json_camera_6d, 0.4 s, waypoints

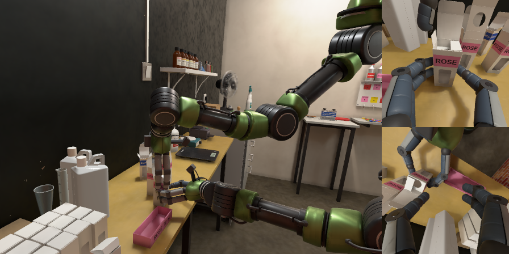R -92 153 670, -4 97 22, 25 22 -94, 64, tips 0 -40 145, 12 40 147, -12 40 147. L -88 213 750, -93 14 35, 32 -18 93, 36, tips 0 26 145, 12 -27 146, -12 -27 147. Base. Camera 422, 5 -98 -21
{"right": {"position": [-0.092, 0.153, 0.670], "rotation": [0.967, -0.013, 0.253, 0.249, 0.222, -0.943], "gripper": 0.064, "thumb": [0.000, -0.040, 0.145], "index": [0.012, 0.040, 0.147], "middle": [-0.012, 0.040, 0.147]}, "left": {"position": [-0.088, 0.213, 0.750], "rotation": [-0.192, -0.973, -0.126, 0.322, -0.184, 0.929], "gripper": 0.036, "thumb": [0.000, 0.026, 0.145], "index": [0.012, -0.027, 0.146], "middle": [-0.012, -0.027, 0.147]}, "base": [0.000, 0.000, 0.000]}

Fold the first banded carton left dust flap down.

{"right": {"position": [-0.086, 0.167, 0.693], "rotation": [0.951, -0.019, 0.308, 0.304, 0.216, -0.928], "gripper": 0.055, "thumb": [0.000, -0.036, 0.145], "index": [0.012, 0.038, 0.147], "middle": [-0.012, 0.038, 0.147]}, "left": {"position": [-0.088, 0.214, 0.751], "rotation": [-0.193, -0.973, -0.125, 0.323, -0.184, 0.928], "gripper": 0.021, "thumb": [0.000, 0.022, 0.144], "index": [0.012, -0.022, 0.146], "middle": [-0.012, -0.022, 0.146]}, "base": [0.000, 0.000, 0.000]}
